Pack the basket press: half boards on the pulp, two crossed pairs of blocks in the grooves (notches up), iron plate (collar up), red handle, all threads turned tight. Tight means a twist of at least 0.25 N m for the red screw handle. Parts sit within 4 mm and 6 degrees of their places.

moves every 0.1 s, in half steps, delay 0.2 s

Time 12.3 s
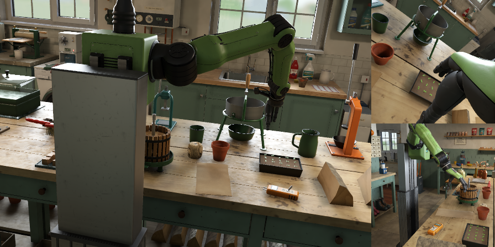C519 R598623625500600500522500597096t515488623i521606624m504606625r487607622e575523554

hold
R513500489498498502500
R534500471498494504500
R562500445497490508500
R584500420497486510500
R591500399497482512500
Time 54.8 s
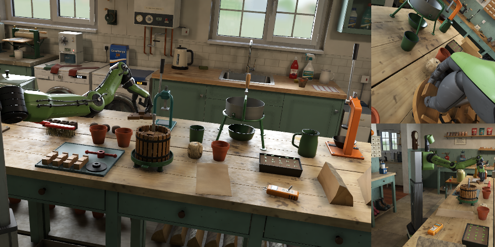C519 R460636682503600500600497509023t515529624i523567625m506567624r490543556e413610610

R552508436492528505500
R514518443482520505500
R493524460480514505500
R492522473486508503500e500504500
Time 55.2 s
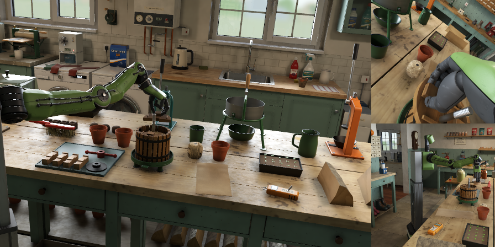C519 R478634672503600505599498489023t514529624i524567625m506567624r490543556e420604606

R495514484492504503500
hold
hold
R498498500
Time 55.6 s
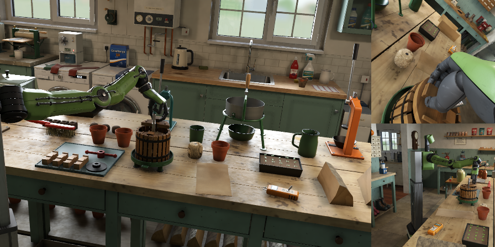C519 R477639663499600493598500480023t514529624i524567625m506567624r490543556e420605606

hold
hold
R496510496498504500500
R493518492496508500500
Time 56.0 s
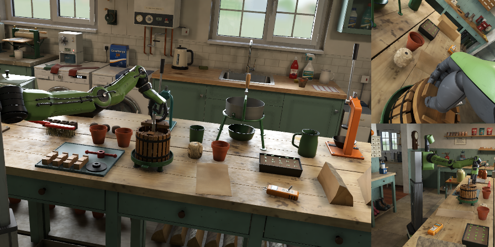C519 R477638663499600493598500480023t514529624i524567625m506567624r490543556e420605606

R495514492
R498504496
hold
hold
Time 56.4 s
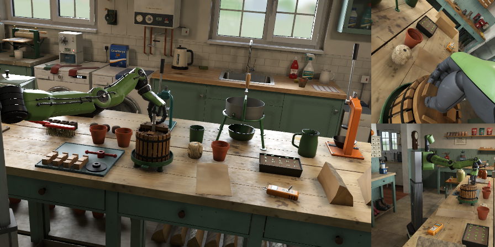C519 R477641662499600492597499477023t514529624i524567625m506567624r490543556e419606606

hold
hold
R498498500
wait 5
R500498498t503524491
hold
hold
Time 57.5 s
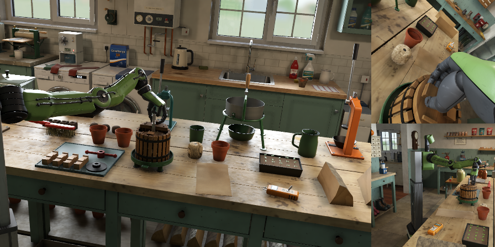C519 R477641662499600492597499477023t514529624i524567625m506567624r490543556e419606606

hold
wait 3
R500504498
R500518500e500518500
R500532500e500536500
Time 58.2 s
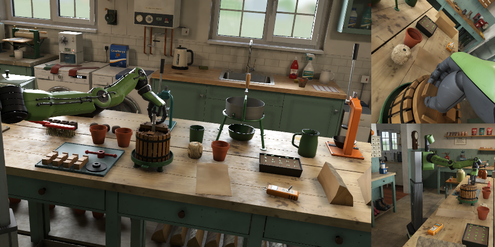C519 R477641662499600491597499477023t515529624i524567625m506567624r490543556e419606606

R498540500e500544500
R500530500e502534500
R498516498e498518500
hold
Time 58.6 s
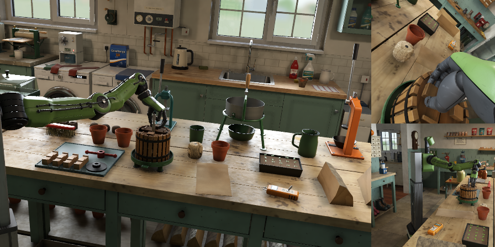C519 R477648662499600492597499477023t515529624i524567625m506567624r490543556e419612606

hold
R500500500
hold
Rt502521493i499489497m500489496
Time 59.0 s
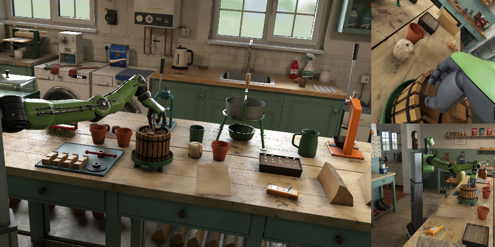C519 R477649662498600491597499477023t515529624i524567625m506567624r490543556e420614606

Rt501509498i499495499m500495499
Rt500499500i500501500m500501500
Rt500498500i500502500m500502500
Rt500497500i500503500m500503500
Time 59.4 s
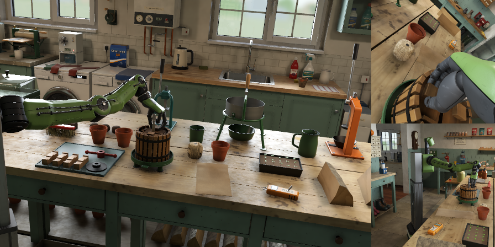C519 R477649662499600492597499477024t515528624i524567625m506568625r490543556e419614606

Rt500497500i500504500m500504500
Rt500494500i500504500m500504500r500499504
Ri500502500m500502500r500498506
Rt500497500r500497507
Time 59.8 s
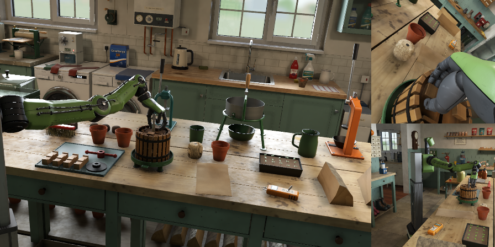C519 R477649662499600492597499477032t515525624i524571625m506572625r490543556e419614606

R500480498502500498500r500499505
R498458498504498498500r500500504
R495450508504490494500
R486456525503482488500r500500502
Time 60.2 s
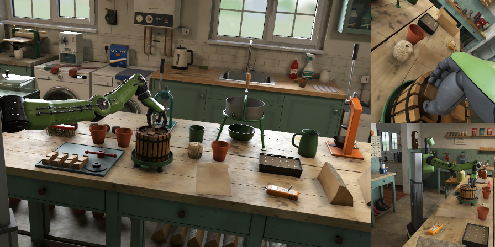C519 R477646662499600492597499477037t514521624i524573625m506573625r490540564e420614606

R473470548505472480500
R459482567504462474500t501502500i500498500m500498500
R449492576504456470500t501506500
R445496576506454470500t500501500i500499500m500499500
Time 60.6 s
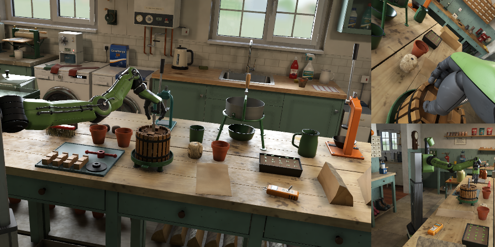C519 R474638669511599496599489492037t514521624i524572625m506573625r490540566e420614605

R454496561506462475500t501507499i500497499m500497499
R467498542507474483500t501518495i499490498m500491497r500500497
R483500521503486492500t500501500i500500501m500499500r500499500
R493500509t499494501i500502501r500500501
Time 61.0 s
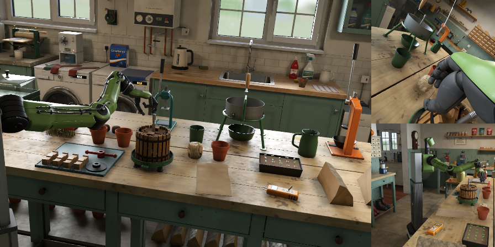C519 R464637683530595505593469519028t515527624i524569625m506570624r490540566e420621605

Rt499489503m500504502
hold
hold
hold
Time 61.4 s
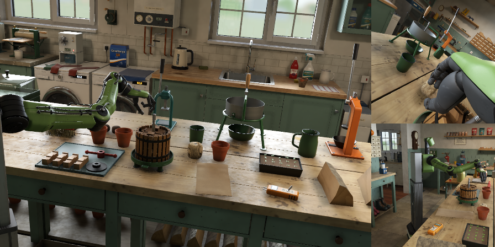C519 R463637685532594508592467523028t515526624i523569625m506569625r490540566e420622604

R502500500
hold
R502498500
hold
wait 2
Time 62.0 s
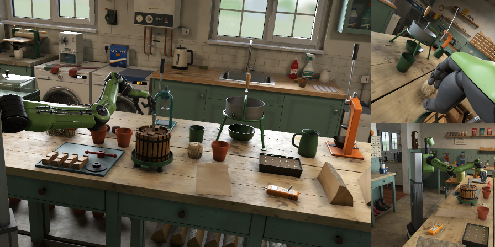C519 R463637685532594508592467523031t515524625i523569625m506570625r490540566e419622604

R500496500
R500486500e500486500
R498472500e500472500
R498464500e500464500
R498472500e500472500
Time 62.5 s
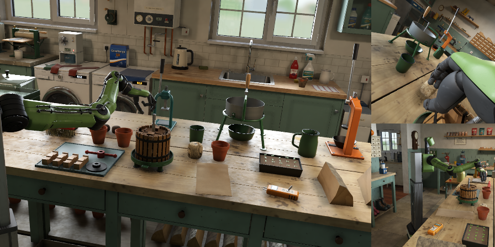C519 R463636685532594508592467523031t515524625i523569625m506570625r490540566e420621604

hold
hold
R500500500
hold
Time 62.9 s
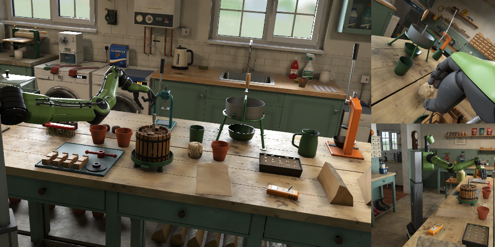C519 R463631685532594508592467523031t515524625i523569625m506570625r490540566e419615604

hold
B500500498
B500500488
B500500471
